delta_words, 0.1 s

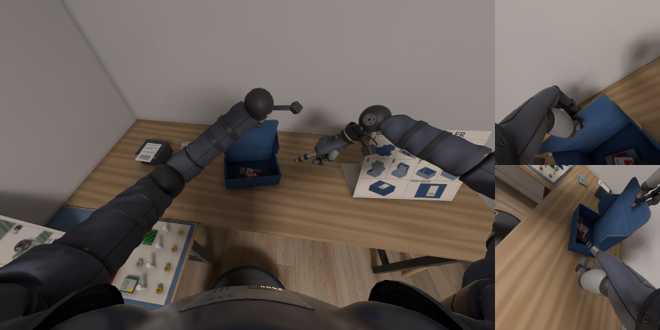R 291 497 387, 20 98 -6, -94 21 27, 0, tips 30 83 86, 27 147 93, 5 40 64, -9 38 59, -21 38 55. L 41 398 505, -2 98 20, -2 20 -98, 0, tips 15 -38 124, 21 -51 126, 4 -51 125, -13 -48 121, -27 -49 109. Base. Head -1 52. Camera 664, 0 79 61, 100 0 0

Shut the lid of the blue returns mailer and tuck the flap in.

R away 1t500500500i500500500m500500500r500500500l500500500 L left 2 up 3 away 19 tipnear 6t500482493i500511495m500502499r500502499l500500500 B500500500
